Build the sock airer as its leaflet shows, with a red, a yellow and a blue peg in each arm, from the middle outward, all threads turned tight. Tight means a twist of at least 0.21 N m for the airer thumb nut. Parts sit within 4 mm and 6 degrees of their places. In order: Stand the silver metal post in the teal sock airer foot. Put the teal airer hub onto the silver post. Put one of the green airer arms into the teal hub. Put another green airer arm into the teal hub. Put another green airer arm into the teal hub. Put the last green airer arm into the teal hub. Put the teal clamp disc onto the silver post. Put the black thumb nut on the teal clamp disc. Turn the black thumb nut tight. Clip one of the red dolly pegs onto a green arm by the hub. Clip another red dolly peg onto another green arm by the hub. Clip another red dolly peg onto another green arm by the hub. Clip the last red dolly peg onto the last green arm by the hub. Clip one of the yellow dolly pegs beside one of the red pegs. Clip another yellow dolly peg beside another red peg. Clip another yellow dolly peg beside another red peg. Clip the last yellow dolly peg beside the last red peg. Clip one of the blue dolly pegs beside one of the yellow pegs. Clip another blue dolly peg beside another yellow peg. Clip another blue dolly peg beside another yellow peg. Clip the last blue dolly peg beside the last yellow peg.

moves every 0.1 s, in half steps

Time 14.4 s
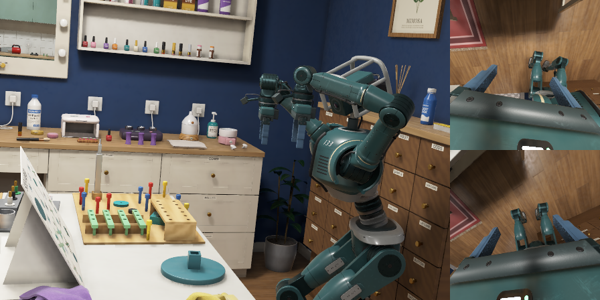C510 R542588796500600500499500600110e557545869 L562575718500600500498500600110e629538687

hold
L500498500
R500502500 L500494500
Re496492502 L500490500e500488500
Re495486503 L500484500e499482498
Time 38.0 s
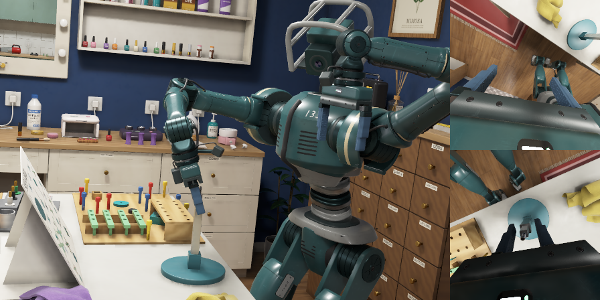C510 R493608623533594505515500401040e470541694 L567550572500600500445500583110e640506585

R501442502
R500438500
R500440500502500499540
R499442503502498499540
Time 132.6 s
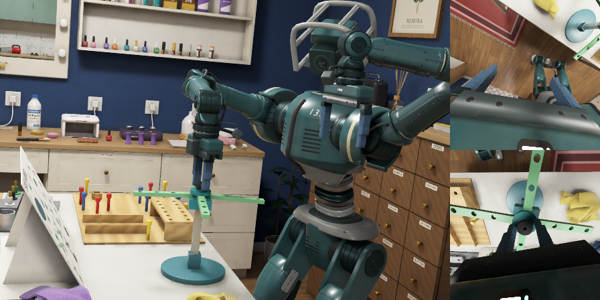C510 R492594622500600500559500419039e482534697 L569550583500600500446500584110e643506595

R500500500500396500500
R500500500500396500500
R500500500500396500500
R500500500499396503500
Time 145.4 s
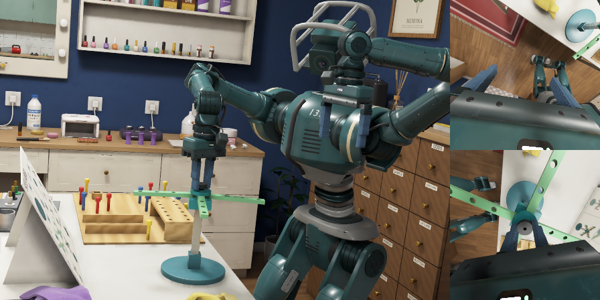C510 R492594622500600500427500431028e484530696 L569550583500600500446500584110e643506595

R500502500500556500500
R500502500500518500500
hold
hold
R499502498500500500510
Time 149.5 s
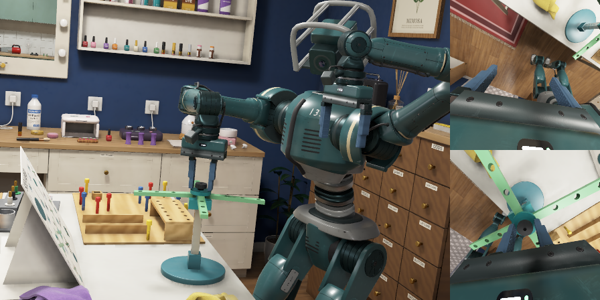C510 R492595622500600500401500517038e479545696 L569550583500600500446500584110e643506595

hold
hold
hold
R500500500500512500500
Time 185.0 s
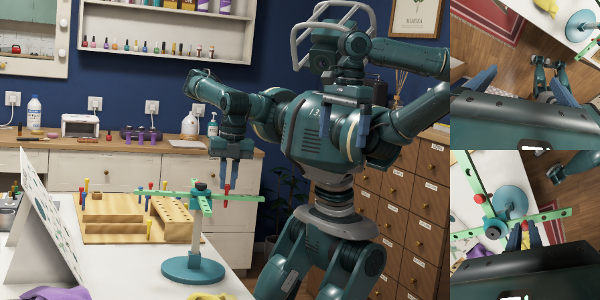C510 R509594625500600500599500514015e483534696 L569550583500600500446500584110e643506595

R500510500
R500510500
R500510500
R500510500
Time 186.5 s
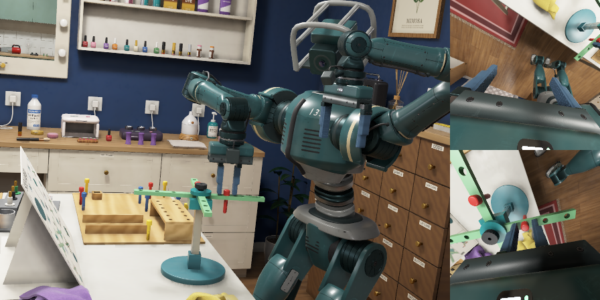C510 R509597625500600500599500514028e482535695 L569550583500600500446500584110e643506595

R500482500
R498464501
R490458510501496502500
R478458523501492502500
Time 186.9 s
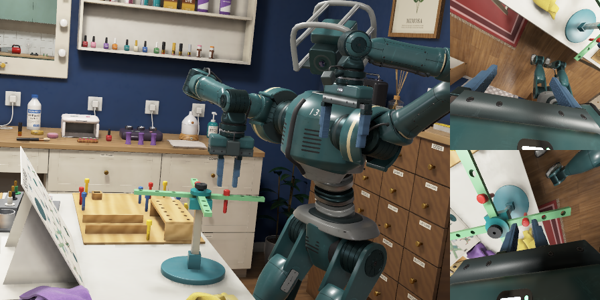C510 R508591626500600500599500515028e483533697 L569551583500600500446500584110e643506595

R456468546501488506500
R434482567502482508500
R418496584503476510500
R412506590506474511500e466496593
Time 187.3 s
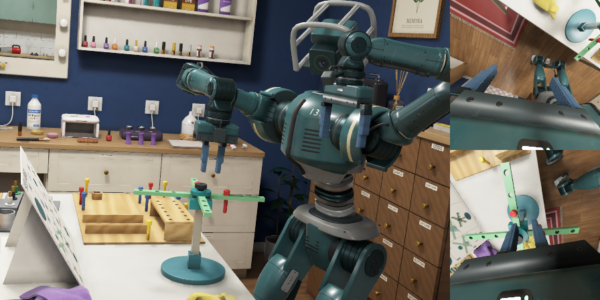C510 R495586639494600501596505529028e475530711 L569551583500600500446500584110e643506595

R410514591506476511500
R412518590506476511500
R411522592507474510500
R412522590507474510500
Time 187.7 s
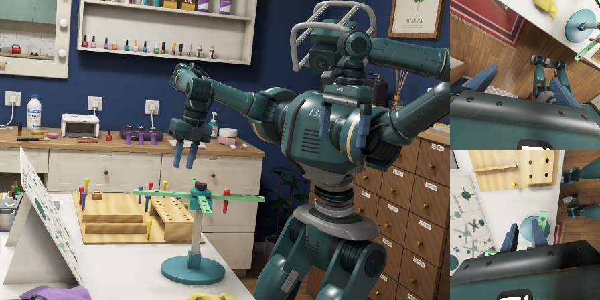C510 R475590659486599503588511547028e470532732 L569550583500600500446500584110e643506595

R410522591508476511500
R412522590508476511500e502512585
R410522591508474511500
R412520590508476511500
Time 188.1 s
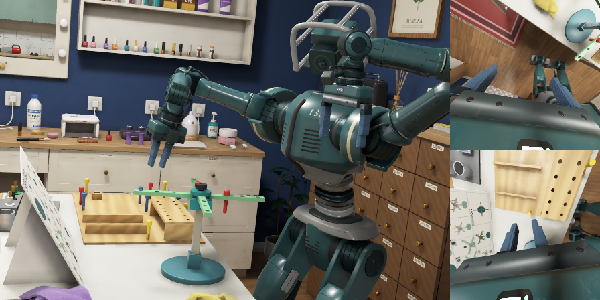C510 R454595680477597504576515564028e470536752 L569550583500600500446500584110e643506595

R412522590509476509500
R410522591510476510500
R410522591510476510500
R413522592512476510500e520516555
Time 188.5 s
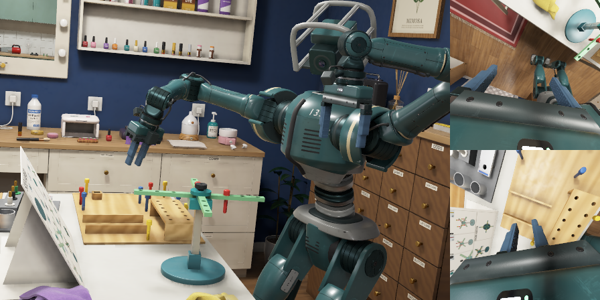C510 R435600700470595506562515577028e473542768 L569550583500600500446500584110e643506595

R412522590512476510500e520510546
R410522591512476510500
R412522590512476510500
R412524590512476510500
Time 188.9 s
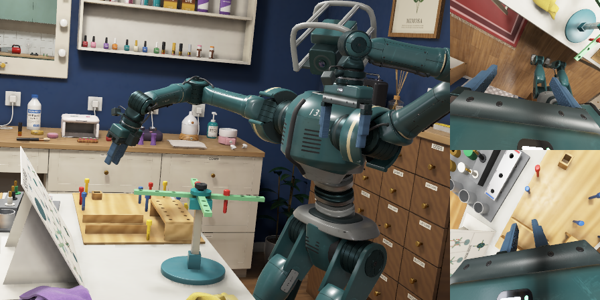C510 R415605720462592508545511588028e477545777 L569550583500600500446500584110e643506595

R414528589515476510500
R414534586515478510500
R419544582512480510500
R426552573511482508500
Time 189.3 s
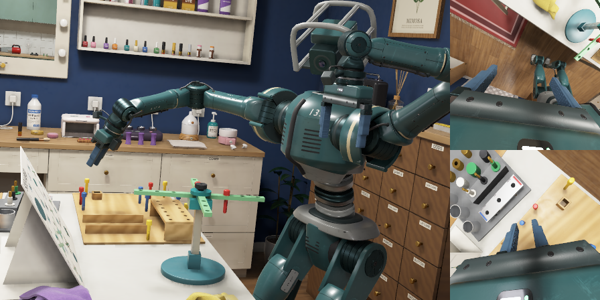C510 R396613739455589510529504596028e478550780 L569550583500600500446500584110e643506595

R445558554510486506500
R467560531505490504500e489514483
R484548513
R494532501501498502500
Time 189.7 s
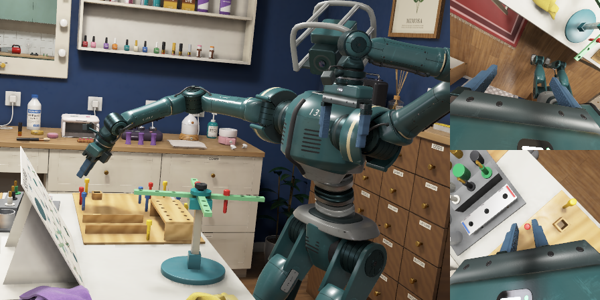C510 R388625748451587510521500598028e476553777 L569550583500600500446500584110e643506595

R499518498
hold
hold
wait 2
R499498498
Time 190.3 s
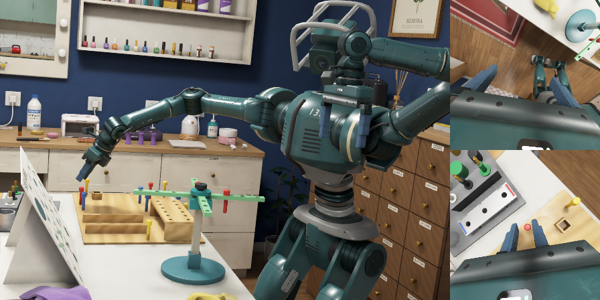C510 R388627747451587511521500598028e476554777 L569550583500600500446500584110e643506595

hold
hold
hold
R503512501
R505524502
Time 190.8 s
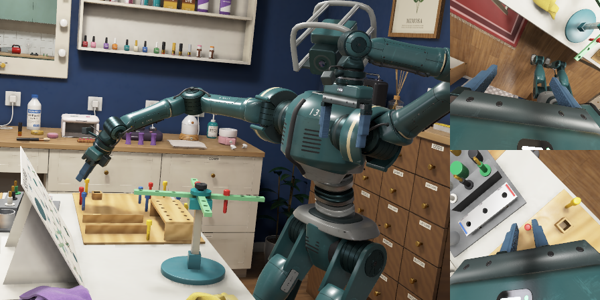C510 R388628747451587511521500598028e476554776 L569550583500600500446500584110e643506595

R504532503
R501532502
R500526500
R500520500
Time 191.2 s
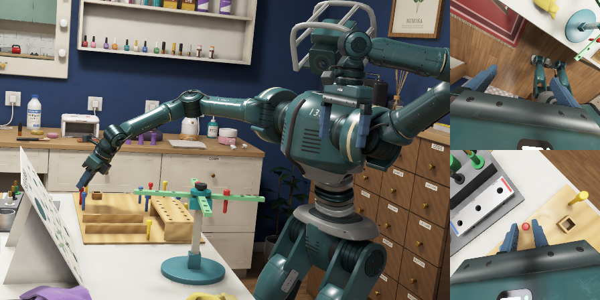C510 R388635748451587511521500598028e475556775 L569550583500600500446500584110e643506595

R500512500
hold
hold
R500498500500500500472
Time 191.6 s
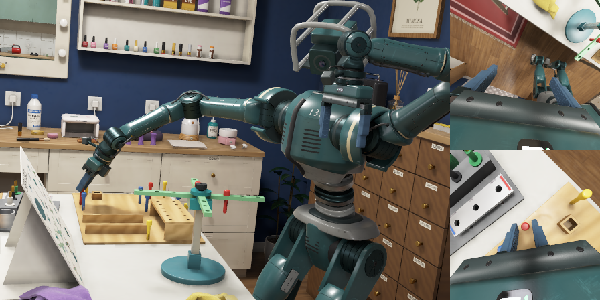C510 R388636748451587511521500598028e475557775 L569550583500600500446500584110e643506595

hold
hold
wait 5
R501502502
hold
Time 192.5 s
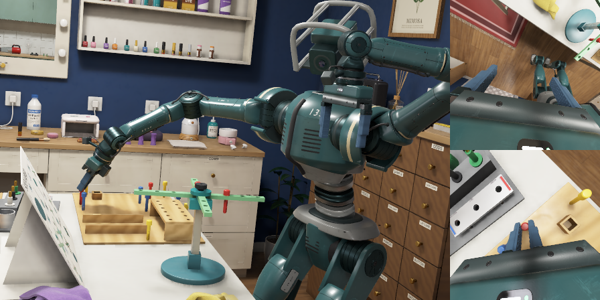C510 R388636748451587511521500598015e475557775 L569550583500600500446500584110e643506595

hold
R500484500
R502464499
R505438493500498500500
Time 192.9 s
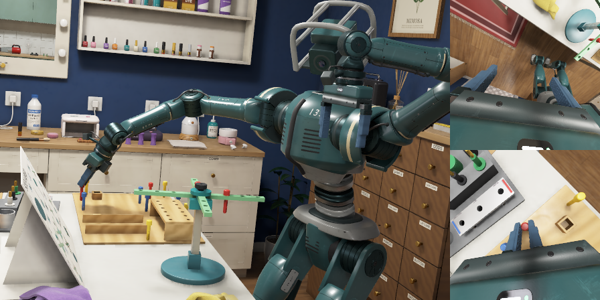C510 R389631748451587511521500598015e476556776 L569550583500600500446500584110e643506595

R512420480501494497500
R528414458500488496500
R541420437501480493500
R553430420502476492500
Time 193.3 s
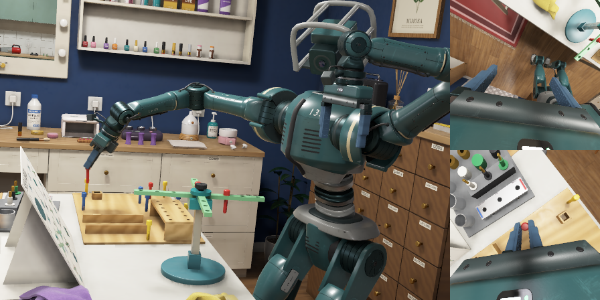C510 R394614739453588506512499599015e478550781 L569550583500600500446500584110e643506595

R560442407502472492500e500474496
R563454401501470493500e497474490
R567464399501468493500
R568470398501468493500
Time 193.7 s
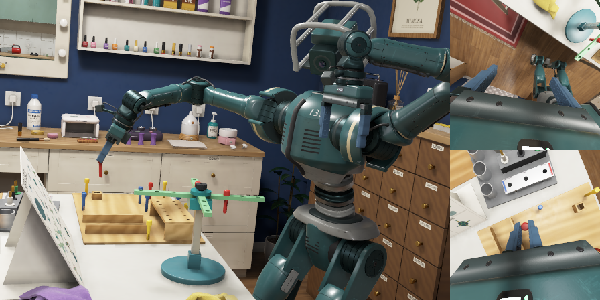C510 R410603716458591496486498599015e478545779 L569550583500600500446500584110e643506595

R569470395501468493500
R569470395499466494500
R569472395498466496500e485478463
R569472395498468496500e484476457
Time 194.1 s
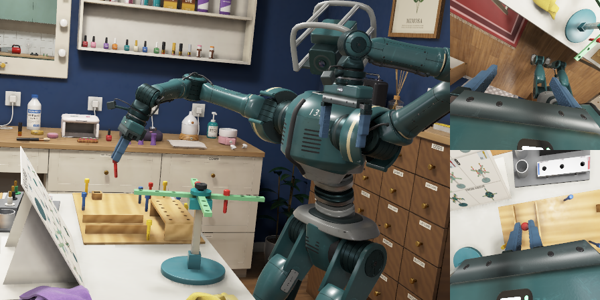C510 R425596692463592486462499592015e474541771 L569550583500600500446500584110e643506595

R568470398498468496500e484474449
R567470396497466499500
R567470396496466500500
R568472398496468500500
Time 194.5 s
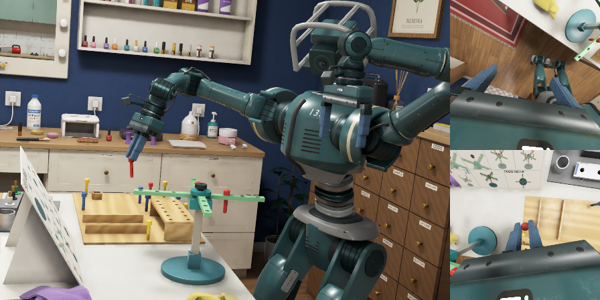C510 R441589670469592475440501580015e471537759 L569550583500600500446500584110e643506595

R568470398496468502500
R568470398496468502500
R568470398495468503500e497478427
R569472395493466504500e502478427
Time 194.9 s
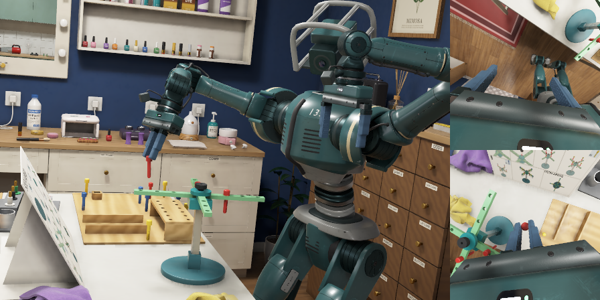C510 R456583647474590466422502563015e470532743 L569550583500600500446500584110e643506595

R567472396493468504500
R566476402494470506500
R560482409494472506500
R552492423494476506500
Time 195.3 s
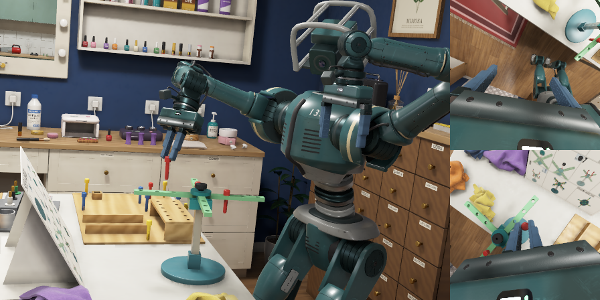C510 R470578626480588457410501544015e471530726 L569550583500600500446500584110e643506595

R539500441496482505500
R522510465496488502500
R512516485
R504512495
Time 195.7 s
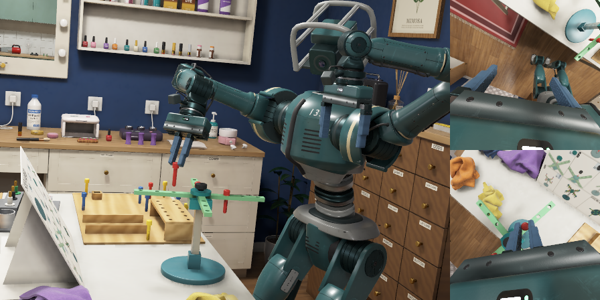C510 R475581619482587454407500537015e472532719 L569550583500600500446500584110e643506595

hold
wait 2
R498502501
R499506498
R499510498
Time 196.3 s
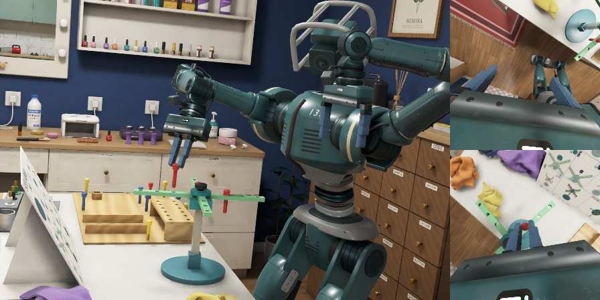C510 R475581619482587454407500537015e472532719 L569550583500600500446500584110e643506595

R499512498
R500512500
R500510500
R500510500
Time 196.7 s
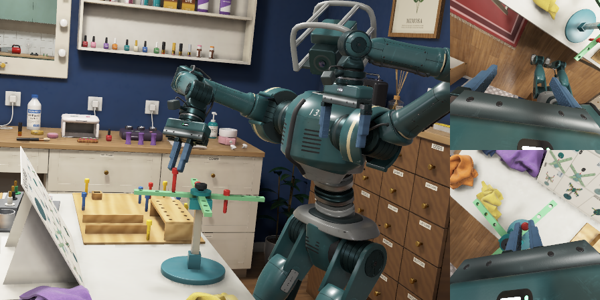C510 R475584619482587454407500537015e472533719 L569550583500600500446500584110e643506595

R500510500
R500510500
R500510500
R500512500
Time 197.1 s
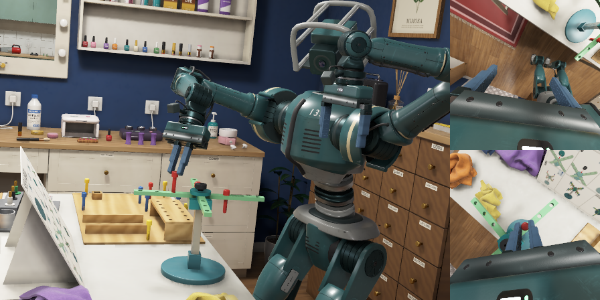C510 R475586619482587454407500537015e472534719 L569550583500600500446500584110e643506595

R500512500
R500510500
R500510500
R500510500
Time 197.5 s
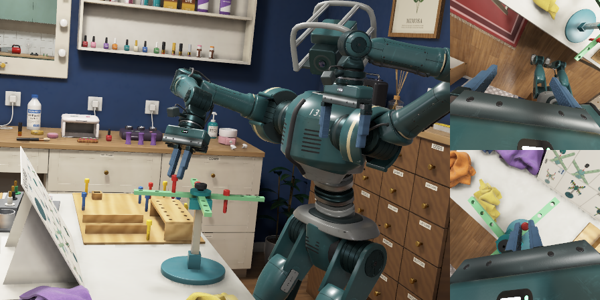C510 R475589619482587454407500537015e471535718 L569550583500600500446500584110e643506595

R500510500
R500510500
R500512500
R500512500e500500500
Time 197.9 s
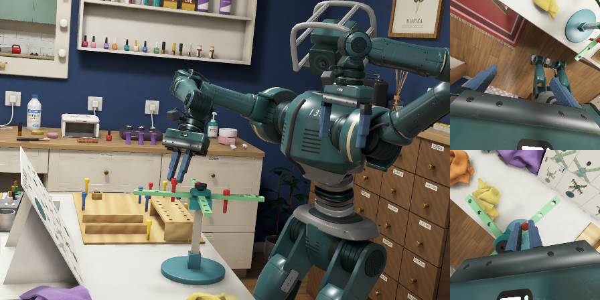C510 R475591619482587454407500537015e471536718 L569550583500600500446500584110e643506595

R500510500e502496499
R500510500
R500510500
R500510500
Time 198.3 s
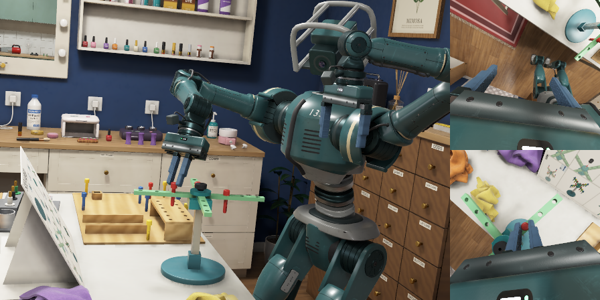C510 R475593619482587454407500537015e471537718 L569550583500600500446500584110e643506595

R500510500
R500510500
R500510500
R500508500
